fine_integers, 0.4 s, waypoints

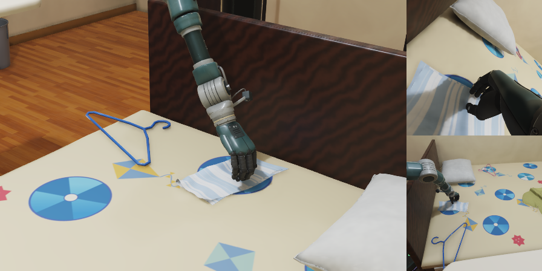R 641 -134 32, 0 1 -100, 87 49 0, 21, tips 15 29 125, 21 64 125, 4 65 125, -12 65 121, -28 67 110. Camera 1916 -429 805, -88 13 -46, 14 99 2
64070,-13405,3157,-15831,-27113,-81,2051,1530,2908,12458,2096,6448,12510,391,6469,12514,-1245,6492,12146,-2799,6691,10950

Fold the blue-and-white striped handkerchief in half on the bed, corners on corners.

64498,-12948,1355,-15928,-27237,-242,2051,1539,2868,12446,2130,6478,12517,389,6529,12535,-1242,6531,12140,-2792,6697,10948
